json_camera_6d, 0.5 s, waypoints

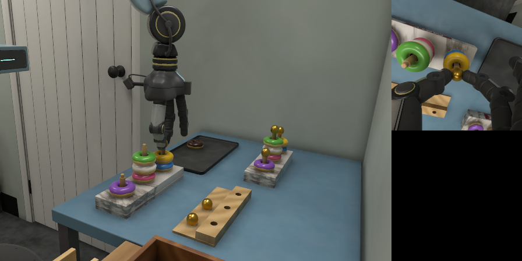R -81 22 808, -4 95 30, 20 -28 94, 14, tips 0 -19 174, 30 95 176, 0 18 177, -30 95 176. Camera 367, 5 -96 -28
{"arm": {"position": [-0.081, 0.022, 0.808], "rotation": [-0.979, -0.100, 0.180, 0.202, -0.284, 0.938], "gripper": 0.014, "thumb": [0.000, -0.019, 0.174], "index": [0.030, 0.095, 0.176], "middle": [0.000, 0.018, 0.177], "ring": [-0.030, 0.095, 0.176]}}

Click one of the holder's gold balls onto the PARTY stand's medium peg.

{"arm": {"position": [-0.081, 0.022, 0.807], "rotation": [-0.978, -0.106, 0.179, 0.202, -0.281, 0.938], "gripper": 0.016, "thumb": [0.000, -0.020, 0.174], "index": [0.030, 0.096, 0.176], "middle": [0.000, 0.019, 0.176], "ring": [-0.030, 0.096, 0.176]}}
